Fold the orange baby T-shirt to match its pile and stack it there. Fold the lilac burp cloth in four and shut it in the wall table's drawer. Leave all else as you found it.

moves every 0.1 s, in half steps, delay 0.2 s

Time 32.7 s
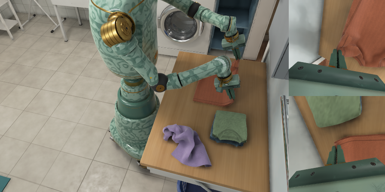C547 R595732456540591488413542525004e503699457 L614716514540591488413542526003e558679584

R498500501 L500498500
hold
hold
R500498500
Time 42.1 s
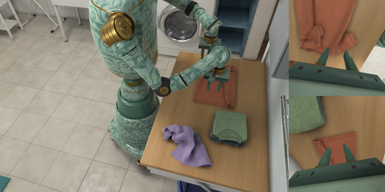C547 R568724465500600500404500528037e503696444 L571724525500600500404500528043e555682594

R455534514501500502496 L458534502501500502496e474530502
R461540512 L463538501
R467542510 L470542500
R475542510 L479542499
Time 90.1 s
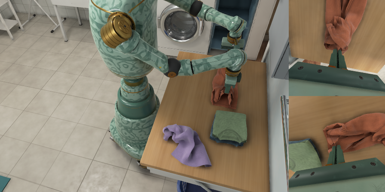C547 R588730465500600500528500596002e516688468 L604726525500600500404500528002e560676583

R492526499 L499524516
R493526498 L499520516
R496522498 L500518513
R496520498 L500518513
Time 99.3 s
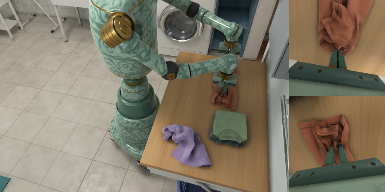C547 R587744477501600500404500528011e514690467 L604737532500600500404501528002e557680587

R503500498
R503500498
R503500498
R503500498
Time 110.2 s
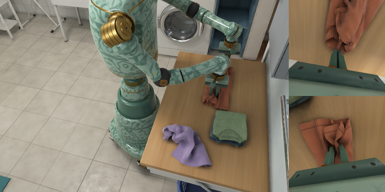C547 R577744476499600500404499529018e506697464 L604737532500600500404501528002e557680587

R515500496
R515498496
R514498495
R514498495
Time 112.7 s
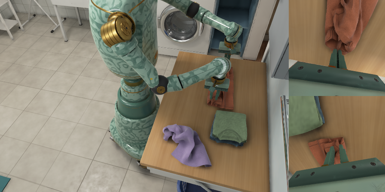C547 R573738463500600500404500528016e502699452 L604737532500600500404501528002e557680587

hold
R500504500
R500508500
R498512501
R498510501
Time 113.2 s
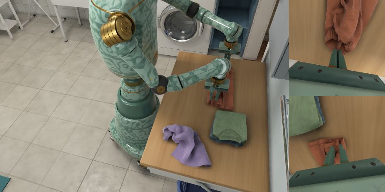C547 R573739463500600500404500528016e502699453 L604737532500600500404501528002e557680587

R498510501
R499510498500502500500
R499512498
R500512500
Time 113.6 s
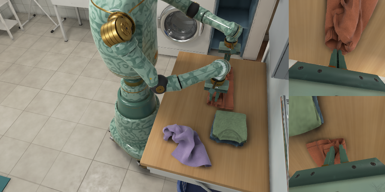C547 R573741463500600500404500528016e501700454 L604737532500600500404501528002e557680587

R500510500
R498510501
R498512501
R500512500
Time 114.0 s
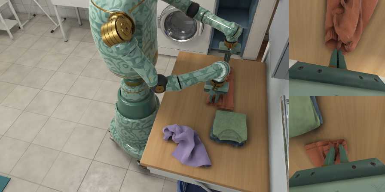C547 R573744463500600500404500529016e501700456 L604737532500600500404501528002e557680587

R500512500
R497512500
R500500500500500500500
hold
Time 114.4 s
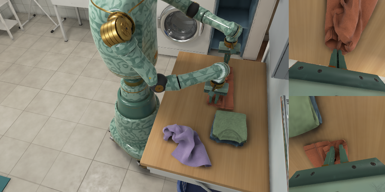C547 R573745463501600500404501529016e501700457 L604737532501600500404501528002e557680587

R499502498
R497502500
hold
hold
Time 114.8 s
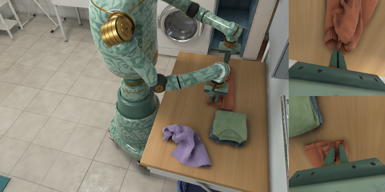C547 R573745463501600500404501529016e501700457 L604737532500600500404501528002e557680587

R497500500
R496488498500500503500
R496476498
R498466497
R498462497
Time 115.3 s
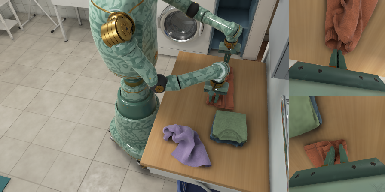C547 R573742462499600500404500529016e501700455 L604737532500600500404500528002e557680587

R499462496500504500500
R499460496501510502500
R499460493501518502500
R500460490498528501500
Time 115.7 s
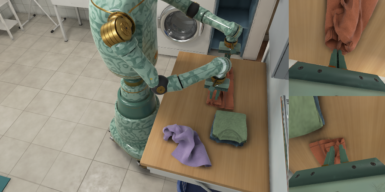C547 R572734462499600500405500532016e503698451 L604737532500600500404501528002e557680587

R501460492500532500500
R503462490500532500500
R503466488500530500500
R503474488498528501500
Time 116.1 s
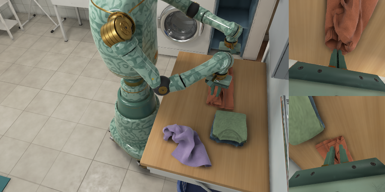C547 R573726460500600500414500552016e505696447 L604737532500600500404501528002e557680587

R504478489500526500500
R504484489501522502500
R504486489501518502500
R504490492500516500500
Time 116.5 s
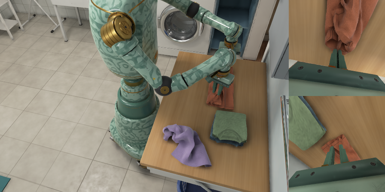C547 R574721457499600500426499567016e507693445 L604737532500600500404501528002e557680587

R502494496500510500500
hold
hold
hold
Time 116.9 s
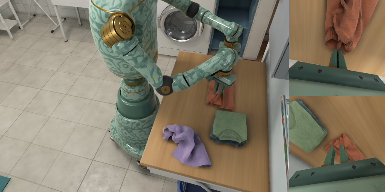C547 R574720456499600500431499572016e508692444 L604737532500600500404500528002e557680587

hold
L500498503 B500499500
L501498504 B500498500
L501500507 B500497500
L501500507 B500496500
L500498510 B501495500
L501498512 B501494500
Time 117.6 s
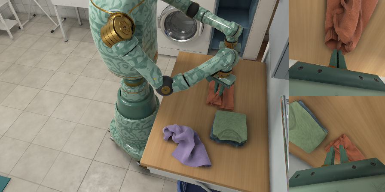C547 R574720455499600500431499572016e508692443 L604737532500600500404500528002e557680587

L503500513 B500494500
L504500515 B500493500
L502498519 B501491500
L502498519 B501490500
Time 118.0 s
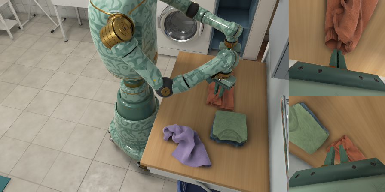C547 R574720453499600500431499572016e507692441 L604737532500600500404500529002e556680587

L505500519 B501490500
L504500522 B501489500
L504500525 B501488500
L504500525 B501487500
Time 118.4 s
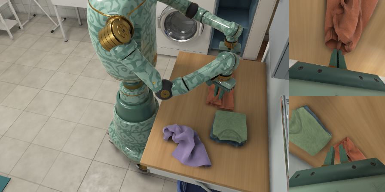C547 R573720449499600500431499572016e506692436 L604737532501600500404501528002e555680586

L505498526 B501487500
L505498529 B501486500
L505498529 B501485500
L506500531 B501485501
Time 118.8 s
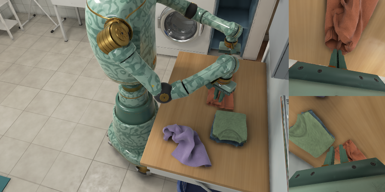C547 R572720443499600500431499572016e505692431 L604737532500600500404501529002e553679584

L508500529 B501485500
L507500532 B501484500
L506500534 B501483500
L506498534 B501483500
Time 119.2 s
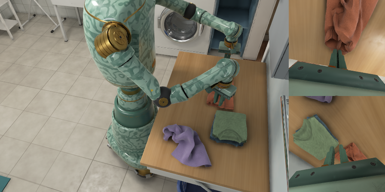C547 R570720437499600500431499572016e504692425 L604737533500600500404501528002e551679582

L506498534 B501483500
L507500535 B502483500
L508500537 B502483500
L509498534 B501482500
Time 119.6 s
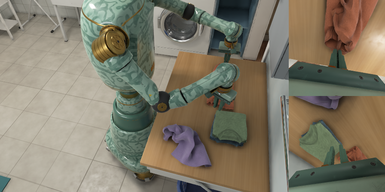C547 R569720430499600500431499572016e502692417 L604737533500600500404500528002e548678579

L507498535 B501482501
L505498536 B501482501
L507500535 B501482500
L508500537 B502482500
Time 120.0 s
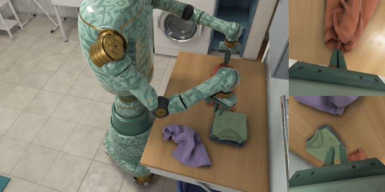C547 R567720423499600500431499572016e501692410 L604737533500600500404501528002e545677576

L506498534 B502483500
L507500535 B501483500
L507500535 B501483500
L506498534 B501483500
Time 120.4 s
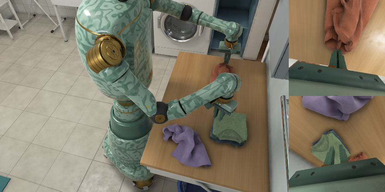C547 R566720416499600500431499572016e499692403 L604737533500600500404500528002e543676572

L507498532 B501483500
L506500531 B501484500
L506500531 B501485500
L506500531 B501485500
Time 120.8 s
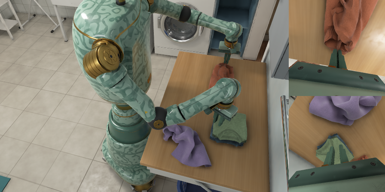C547 R564720409499600500431499572016e498692396 L604737533500600500404500528002e540675568

L505498529 B502485500
L505498529 B502486500
L505498526 B501487500
L504500525 B500488500
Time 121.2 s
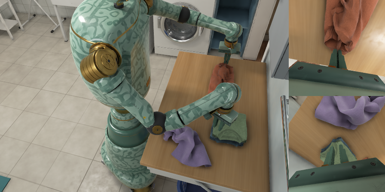C547 R563720402499600500431499572016e497692390 L604737533500600500404501528002e539674564

L503500523 B501488500
L504498522 B501489500
L506500521 B501490501
L503500518 B501491500
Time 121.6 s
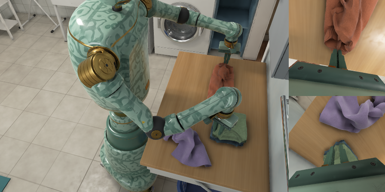C547 R562720398499600500431499572016e495692385 L604737533500600500404501528002e537673560

L502498516 B500492500
L501498514 B500493500
L501498514 B501493500
L501500512 B501494500
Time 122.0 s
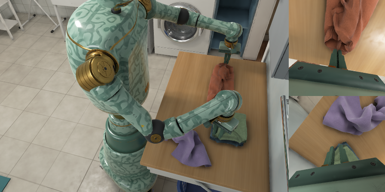C547 R561720394499600500431499572016e495692382 L604737534500600500404500528002e536672558

L503500508 B500495500
L501498507 B500497500
L499498506 B500498500
hold
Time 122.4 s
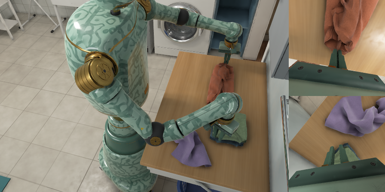C547 R561720392499600500431499572016e494692380 L604737533500600500404500528002e536672556

B500499500
hold
hold
hold
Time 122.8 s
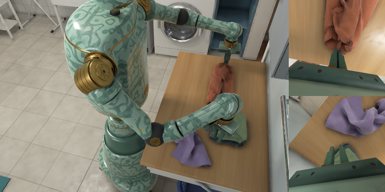C547 R561720391499600500431499572016e494692379 L604737533500600500404500528002e535672555

R500498500500500500503
R499490496499500498500 L499494498
R498482491498498497504 L498486497
R500478490495498496500 L496484495502500499500
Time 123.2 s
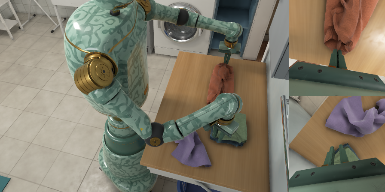C547 R561719391499600500431500572019e494692379 L604737533500600500404501528002e536672556

R500478490495498496500 L496484495503500500500
R500478490495498496500 L498484494
R499478488496498495505 L498482491
R500476487496498495500 L497482490502500499500
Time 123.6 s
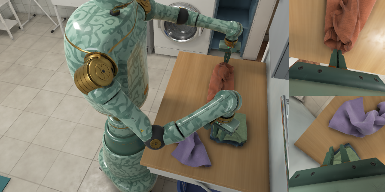C547 R561715389502600496430504571020e495690373 L603734532500600501404500528002e536671556

R500474487495498496503 L494482489
R500472487495498496500 L494480489503500500500
R499470486494498495504 L495480486503500500500
R499470483494498495500 L495480484
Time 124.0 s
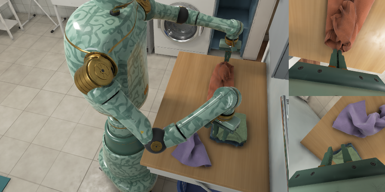C547 R561710386505600493429509570028e495686368 L603730530501600502404500528002e536670557

R499468483494498495503 L495478484503500500500
R501466482494498495500 L494478482
R501464482494498495504 L491478479503500500500
R500464480492496493500 L490476477504500499500
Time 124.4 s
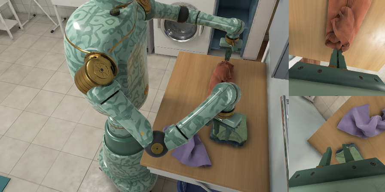C547 R561703382510599488428516568035e496681361 L602726526501600504404500528002e537668557

R500462480492496493505 L492474476504500499500
R498462478491496495500 L491472472504500499500
R500460477491494495504 L489472466506500498500
R500458474491494495500 L488470461508500497500
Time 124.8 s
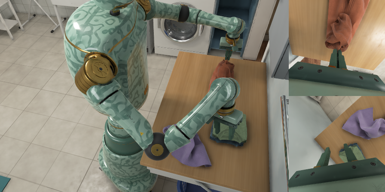C547 R561695378515597482427523565044e497675355 L600721521502600507404500528002e538667556

R499458476491494495504 L487470460507500499500
R499460476491494495500 L485474458507500499500
R502460476491494495505 L484478457507502499500
R501460479491496495500 L487482457506502498500
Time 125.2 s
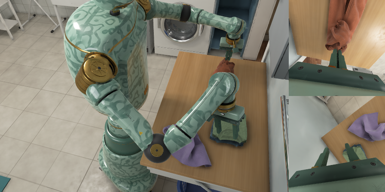C547 R561687373520595476426530560052e496668350 L597715513504599513404500528002e541665553

R500462477491496495504 L487488457506500498500
R500464480492496496500 L487494460506500498500
R500466480492496496503 L485498461507500499500
R501468482492496496500 L486498463507500499500
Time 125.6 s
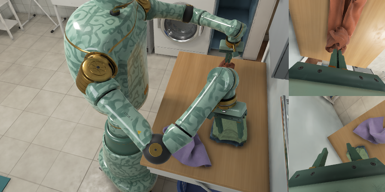C547 R561679368524593471425537555061e496661346 L595712504505598517404500529002e544664548

R501470482492496496504 L486500463506500498500
R501470484493496498500 L487500464506500498500
R499472486493496498503 L489500466508500497500
R499474486493496498500 L490500467506500498500
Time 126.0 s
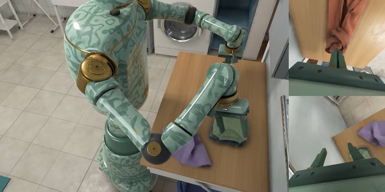C547 R562673365527590466424542550068e496657343 L592712496507597522404500529002e547664543

R500476487493498498500 L490502470506500498500
R501476489495498496500 L490502470506500498500
R500478490495498496505 L491502472504500499500
R500480490495496496500 L489502473504500499500
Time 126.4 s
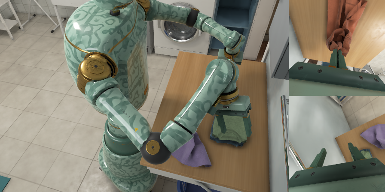C547 R562667362530588463424545547071e495653341 L590713489508596527404500528002e549664537

R500482490494498499500 L490502475504500499500
R500484490494498499500 L492504476504500499500
R501484492496498498504 L493504478504500499500
R499484493496498498500 L492504476504500499500
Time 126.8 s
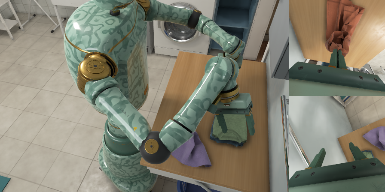C547 R562664359531586460424548544076e495650340 L589714484509595530404500528002e551663531

R499484493496498498500 L491504479503500498500
R499490496 L493502488
hold
hold
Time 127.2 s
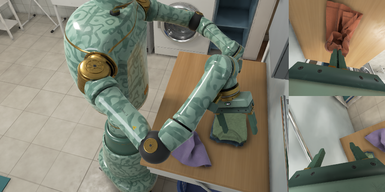C547 R562661358533585458424550541080e495648340 L587715480510594533404500528002e552664527

L500500500
hold
hold
hold
hold
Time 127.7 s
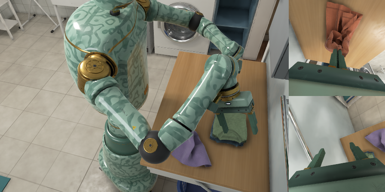C547 R562661358533585458424550541080e495648340 L587715480510594532404500528002e552664527

L498500494503500500500
L495502486504500499500e500506480
L494504482504500499500
L494506482504500499500
L494506482504500499500
L492508481504500499500
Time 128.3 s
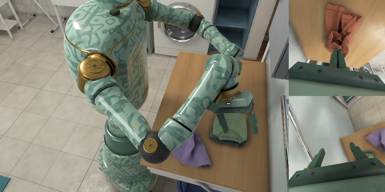C547 R562661358533585458424550541080e495648340 L586716477510593535404500528002e552664523

L493508478506500498500
L492510476
L490512475506500498500
L490514475506502498500
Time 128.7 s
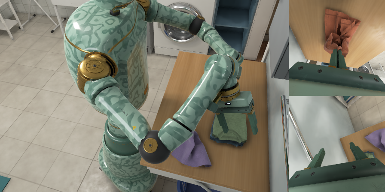C547 R562661358533585458424550541080e495648340 L585717473511592539404500528002e552665517

L492514473506502498500
L491516472506500498500
L491516472508500497500
L491518472508500497500
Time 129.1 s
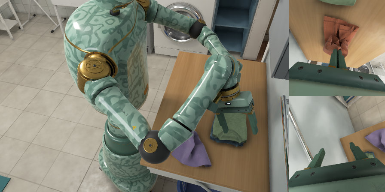C547 R562661358533585458424550541080e495648340 L584721467512590542404499529002e551666510

L491520472506500498500
L492522473506500498500
L492522476506500498500
L493522478506500498500
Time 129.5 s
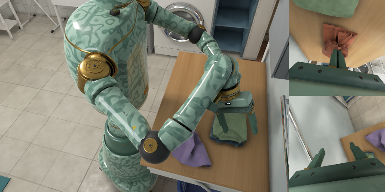C547 R562661358533585458424550541080e495648340 L582725461513587547404499528002e549668501

L494520482503500498500
L495520486503502498500
L495520491503502498500
L497520492504500499500
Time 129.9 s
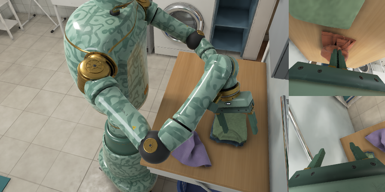C547 R562661358533585458424550541080e495648340 L581730457515585551404500528002e546670494

L498520494
L499518493502500499500
L499518496
L498516497502500499500
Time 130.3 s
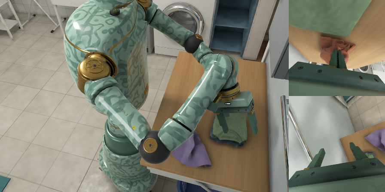C547 R562661358533585458424550541080e495648340 L580734455515583553404499528002e544672490

hold
L500502500
hold
hold
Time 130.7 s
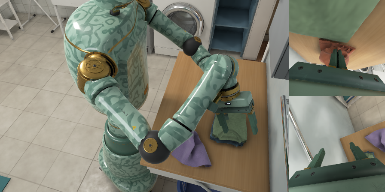C547 R562661358533585458424550541080e495648340 L580737454516583554404500528002e542672488

hold
hold
L499500498497500500510
L499500498493500501512
L497500500490500503500
